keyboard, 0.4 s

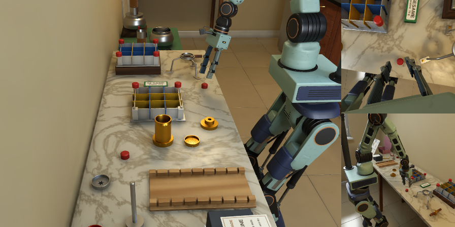R 172 621 1367, -27 95 -14, -43 1 90, 50. Base. Camera 704, 1 53 85, 100 -1 0

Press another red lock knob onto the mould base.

> d1 f12 w1
